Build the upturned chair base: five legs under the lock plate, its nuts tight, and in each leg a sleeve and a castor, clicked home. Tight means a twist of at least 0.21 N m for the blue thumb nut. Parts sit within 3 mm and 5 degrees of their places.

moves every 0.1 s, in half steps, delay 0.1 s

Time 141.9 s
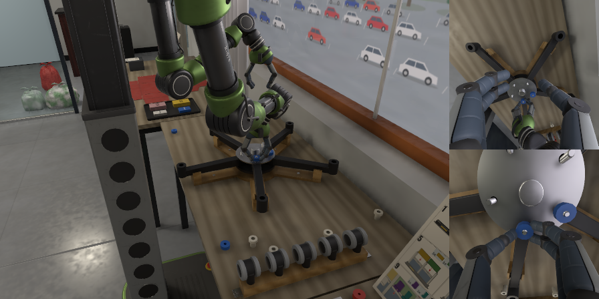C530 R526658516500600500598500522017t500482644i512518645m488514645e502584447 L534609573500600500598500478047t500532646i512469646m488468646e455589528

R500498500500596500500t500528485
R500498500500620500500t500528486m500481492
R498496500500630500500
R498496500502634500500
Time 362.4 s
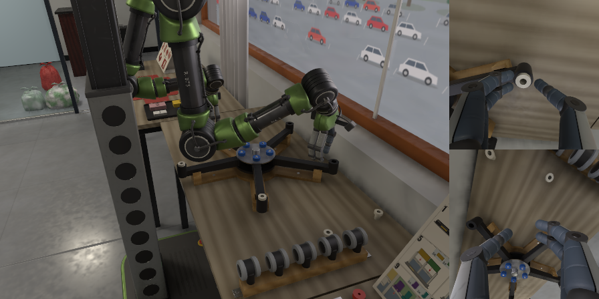C530 R570626467500600500434500425038t500472646i512527647m488527647e480606457 L484657590503600498472503596035t500526645i512475646m488474647e404598552

R499506494500502500500 L498490500
R499518480500504500500 L500470500
R500540458500510500500 L506442503
R500564433500516500500 L519414509
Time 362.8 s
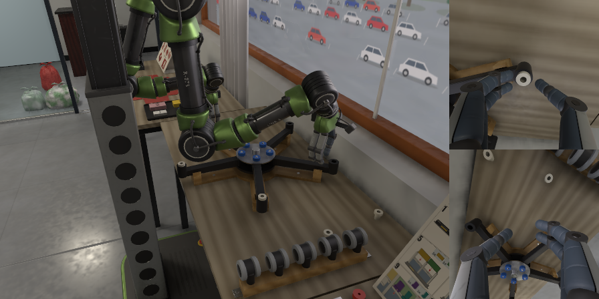C530 R570628465500600500432500426038t500472646i512527647m488527647e479606457 L484654590503600498472503596036t500527645i512474646m488473647e404598552

R501584413500522500500 L541402520502502498500
R500596401500524498500 L572404533505504497500
R501600397500526498500 L598418547509506495500
R503598399500524498500 L617434556509506495500
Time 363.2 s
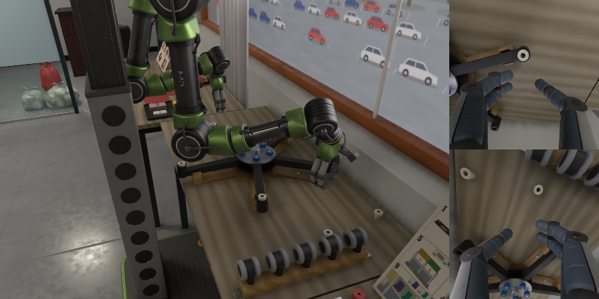C530 R571643450500600500424500435038t500472646i512527647m488527647e476606457 L493638594505600499474502596036t500527645i512474646m488473647e412601554

R503586411498522500500 L625448559511506496500
R502564432498516500500 L625458559509506495500
R499540455498510500500 L608468552509506495500
R497520477 L581476540507504495500
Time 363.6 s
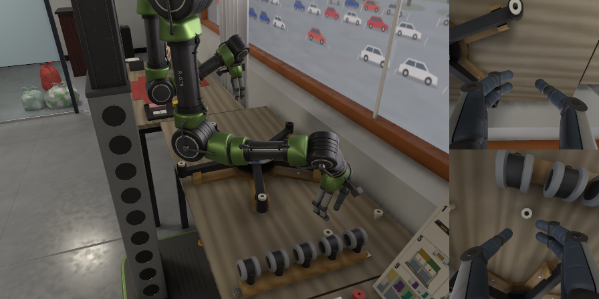C530 R572657436500600501416500445038t500472646i512527647m488527647e476606457 L515629605507600505477497597036t500527645i512474646m488473647e435606560

L551484526
L525492512
L507496505502502498500
hold
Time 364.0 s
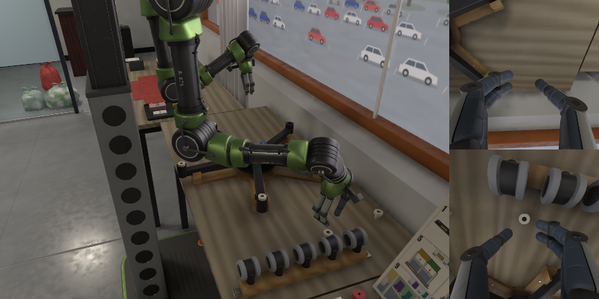C530 R571659434500600500416500446038t500472646i512527647m488527647e477606457 L523626609508599507479495598036t500527645i512474646m488473647e447606564

hold
L498500500
R498500500
R500514500
R500532498
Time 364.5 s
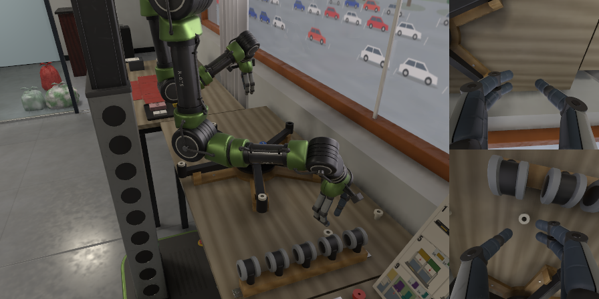C530 R571659434500600500416500446038t500472646i512527647m488527647e477606457 L524626609509599508479494598036t500527645i512474646m488473647e447606564

R500552498
R501564496
R498562498
R498550500
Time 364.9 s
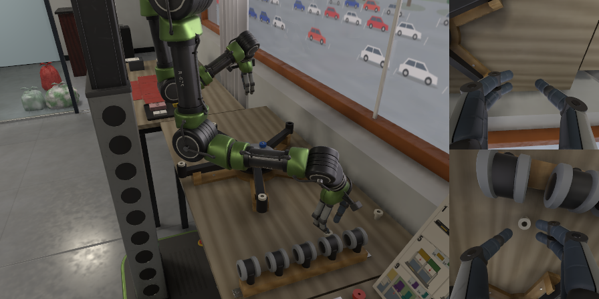C530 R572667433500600500416500446038t500472646i512527647m488527647e477606457 L524626609509599508479494598036t500527645i512474646m488473647e447606564

R498530500
hold
hold
hold
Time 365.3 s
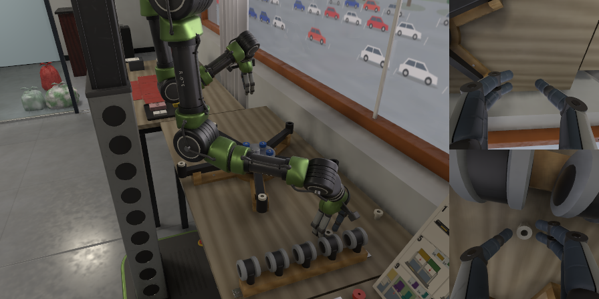C530 R572674433500600500416500446038t500472646i512527647m488527647e478606457 L524626609509599508479494598036t500527645i512474646m488473647e447606564

R498498500500502500500t500504500i500496500m500496500
Rt500505500i500495500m500495500
Rt500505500i500495500m500495500
Rt500505500i500495500m500495500
Rt500505500i500495500m500495500
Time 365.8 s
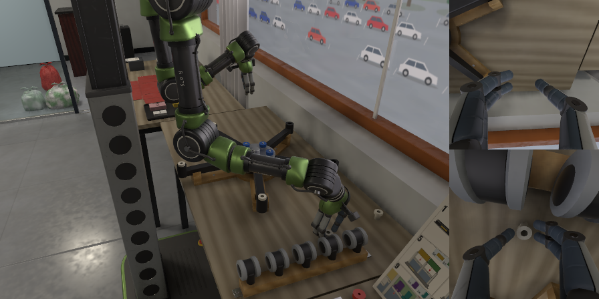C530 R572674433500600500415500447029t500476646i512523647m488523647e478606457 L524626609509599508479494598036t500527645i512474646m488473647e447606564

Rt500505500i500495500m500495500
Rt500505500i500495500m500495500
Rt500505500i500495500m500495500
Rt500500499i500495500m500500499
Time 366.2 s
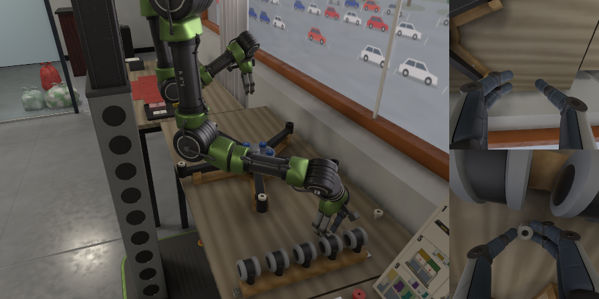C530 R572673433500600500415500447019t500481646i512517647m488518647e478606457 L524626609509599508479494598036t500527645i512474646m488473647e447606564

Rt500503499i500498499m500498499
Rt500508497i500496498m500495498
Rt500511496i500494497m500493498
R500496500t500508497i500495498m500494498
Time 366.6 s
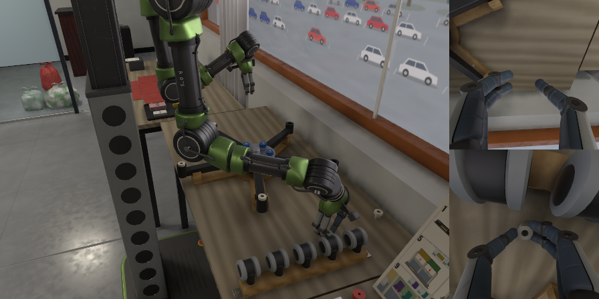C530 R572673433500600500415500447017t500482645i512516647m488517646e478606457 L524626609509599508479494598036t500527645i512474646m488473647e447606564

R500480500i500494498
R500462500m500493498
R498450502
R498448502
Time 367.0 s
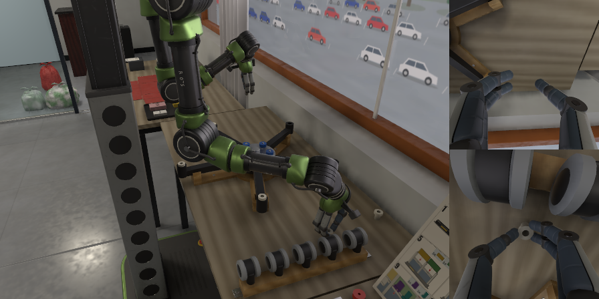C530 R572671433500600500415500447016t500484645i512516647m488517646e477606457 L524626609509599508479494598036t500527645i512474646m488473647e447606564

R496462501
R498480500
Rt500507498i500493498
hold
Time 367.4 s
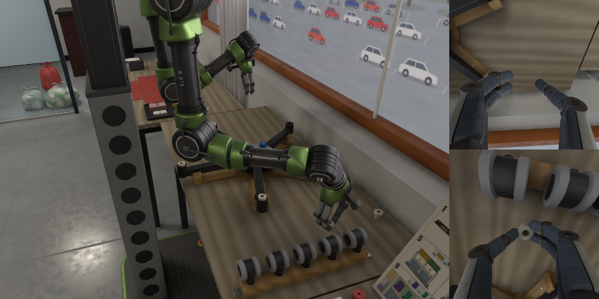C530 R572664433500600500415500447016t500484645i512516647m488517646e477606457 L524626609509599508479494598036t500527645i512474646m488473647e447606564

hold
R503494519500494500500t500508497m500493498
R512486540500488500500
R523474576498476500500
